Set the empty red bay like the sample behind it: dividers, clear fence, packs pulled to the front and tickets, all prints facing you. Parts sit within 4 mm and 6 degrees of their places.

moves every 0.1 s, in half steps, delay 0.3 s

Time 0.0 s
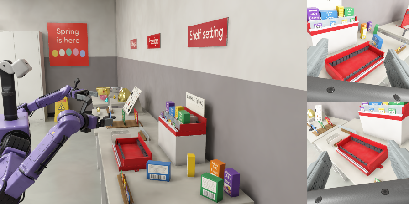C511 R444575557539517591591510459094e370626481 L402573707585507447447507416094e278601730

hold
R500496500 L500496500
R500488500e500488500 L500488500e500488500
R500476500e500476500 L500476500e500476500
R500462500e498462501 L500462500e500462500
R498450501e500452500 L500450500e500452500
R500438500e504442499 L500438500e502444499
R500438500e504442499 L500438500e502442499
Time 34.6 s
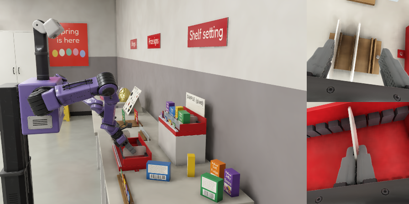C511 R474643637562577515522500403007e447538573 L442633733565575515522500403075e336553750

R498514501
hold
hold
hold
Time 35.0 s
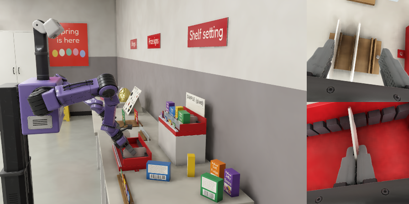C511 R474645637562577515523500403007e448540573 L442633733565575515522500403075e336553750

R499502498500500500521 L500500500500500500460
R499498498 L500500500500500500460
R495480497 L500498500500500500467
R489458497 L500500500
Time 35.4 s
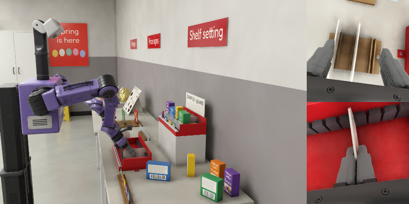C511 R474646637562577515523500403009e448541574 L441633733565575515522500403074e336553750

R479436493500496500500 L502506501
R476420488500490500500 L506514500
R480404473501482498500e476418440 L511522501500498500500
R487396454501476498500 L513526501
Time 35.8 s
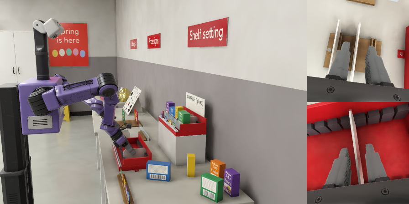C511 R473642636562577515523500403028e448538573 L442633733565575515522500403028e336553750

R501398431501470496500 L511528503
R512410413501466496500 L511526501
R525426399501462496500 L508524500
R533442391501462498500 L506522500
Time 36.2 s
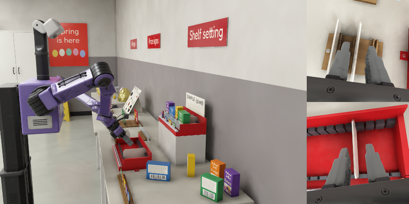C511 R470626631561576522533500406028e444526563 L443637733564575515523500403028e337556750

R538454387501464498500 L507522502
R540460386501466498500e411484372 L506522500
R542464388503468497500e408474406 L505524503
R544464387503468497500 L505524503
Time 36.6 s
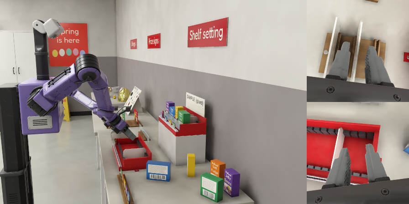C511 R474614614557575535552500415028e435517537 L445641734564575515523500403028e339560750

R546464387503468497500 L505524503
R548462384501470498500 L504524501
R549462382501472498500 L504520501
R547462380501474498500 L504516501
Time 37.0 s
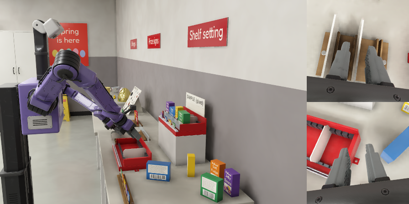C511 R481608595550573547568500427028e420513518 L446645734564575515523500403028e341563750

R544466385501476498500
R539470397500478500500
R529478419500484500500
R521484444500488500500
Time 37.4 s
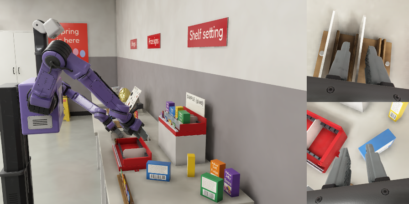C511 R490601576543571556579500439028e411504520 L447648734564575515523500403028e342566750

R510492470
R505496488
hold
hold
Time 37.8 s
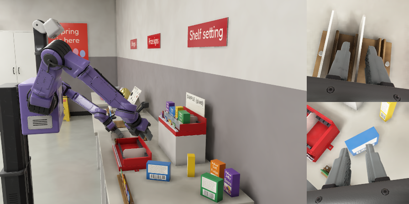C511 R495597563537571560585500447028e411504520 L447648734564575515523500403028e342566750

L500500500500500500472
hold
hold
hold
L500496500
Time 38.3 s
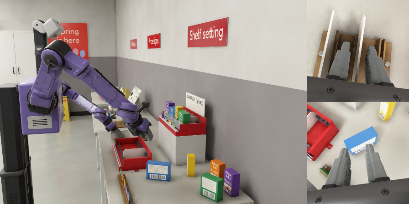C511 R495597562537571560585500447028e411504520 L447648734564575515523500403027e342566750

L499478498
L502456493
L510438468
L519432436
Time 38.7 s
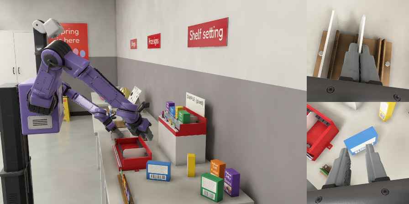C511 R495597562537571560585500447028e411504520 L447648734564575515523500403006e342566750

L528440402
L536452381e550562494
L540464372e567582487
L541472367
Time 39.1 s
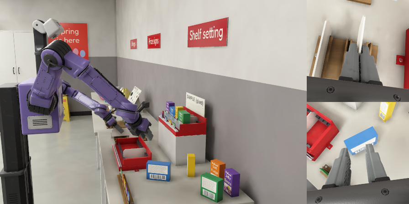C511 R495597562537571560585500447028e411504520 L448638728564575515523500403006e342564751

L541476367
L540478366
L540478366e610574447
L540478364e613566436
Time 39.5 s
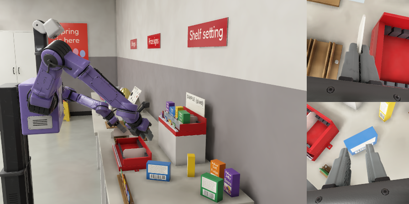C511 R495597562537571560585500447028e411504520 L455632707564575515523500403006e352575749

L540478366
L540480364
L540486366
L540494366e604524405
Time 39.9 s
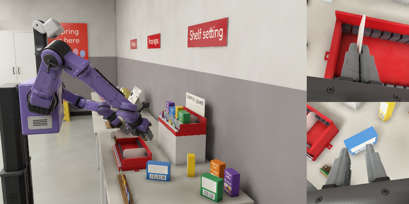C511 R495597562537571560585500447028e411504520 L462629684564575515523500403006e370588741

L537514377
L532532393
L521542427
L511542459499502498500
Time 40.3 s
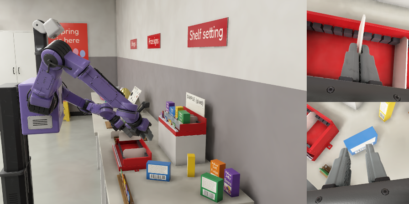C511 R495597562537571560585500447028e411504520 L469627661564575516523500403006e390594727

L502530485
hold
hold
L500502500
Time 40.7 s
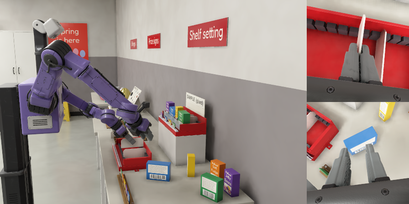C511 R495597562537571560585500447028e411504520 L473633649564575516523500403006e398597715

hold
hold
L501502502
L502506501
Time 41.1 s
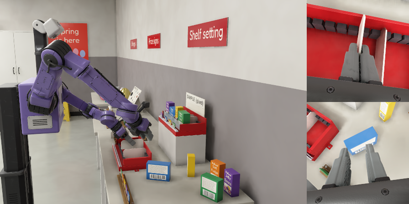C511 R495597562537571560585500447028e411504520 L473634649565575515523500403006e397598714

L502510501
L504512501
L504512501
L502514501
L501514502498498501500
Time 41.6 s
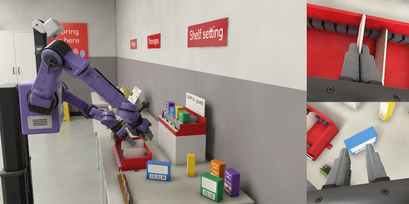C511 R495597562537571560585500447028e411504520 L473635649565575515523500403006e397599714

L500514500
L500512500
L500512500
L501514502
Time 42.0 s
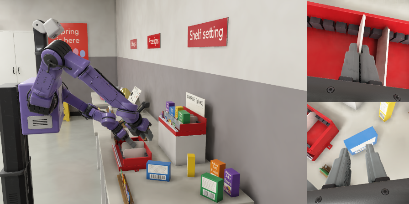C511 R495597562537571560585500447028e411504520 L474638649565575515523500403006e397600714

L502514501
L502514501
L502512499
L502512499
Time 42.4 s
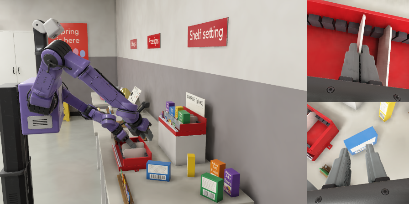C511 R495597562537571560585500447028e411504520 L474640649564575515523499403006e396600714

L500512500e494510495
L500514500e494510495
L500514500e494510495
L500510500e497506497
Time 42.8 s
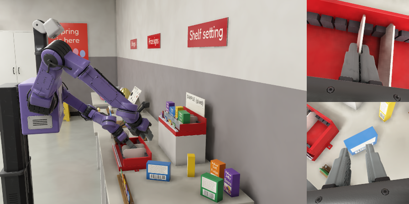C511 R495597562537571560585500447028e411504520 L474642649564575515523499403006e396601713

L500506500
hold
hold
L500504500500500500522
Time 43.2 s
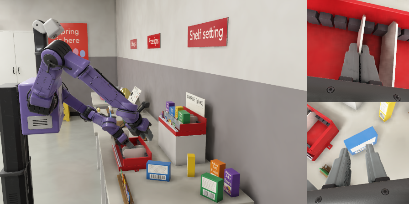C511 R495597562537571560585500447028e411504520 L475644649564575515523499403006e395603713

L500498500
L496478499
L487458498
L477438500
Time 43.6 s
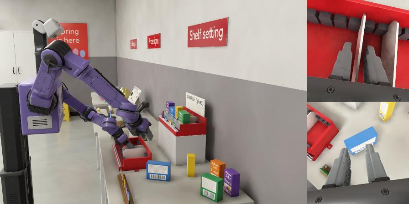C511 R495597562537571560585500447028e411504520 L474645650564575515523500403029e395603712

L469428509
L462424534
L454430563e471466565
L450448594e441472584
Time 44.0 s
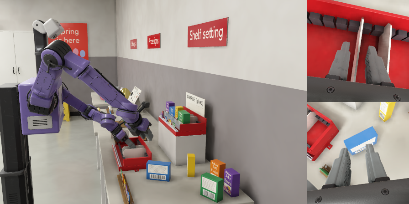C511 R495597562537571560585500447028e411504520 L472637649565575515523499403028e396601714

L452468614e418474590
L455488624502500499500e399472592
L458502629e390466586
L460508628e384458580
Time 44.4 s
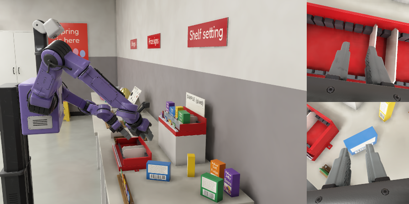C511 R495597562537571560585500447028e411504520 L465627660565575515523499403028e392595724

L462512628
L462512628501498498500
L462514628
L462512628
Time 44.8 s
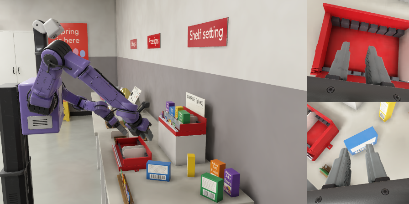C511 R495597562537571560585500447028e411504520 L458627681565575515523500403028e374590739

L464512627
L463512625
L463512625500502500500
L462512628
